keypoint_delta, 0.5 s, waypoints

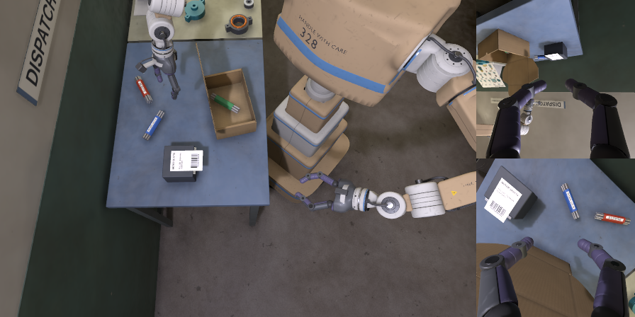R -253 856 541, -15 97 -18, -61 5 79, 67, tips 0 -42 146, 0 42 147. L 164 870 206, -84 46 30, -34 -1 -94, 28, tips 0 23 146, 0 -22 146. Base. Camera 1101, -2 95 32, 100 3 0

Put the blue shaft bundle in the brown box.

R386660484530496497471487439t500500500i500500499 L500500500498500496501500505t500500500i500500500 B500500500
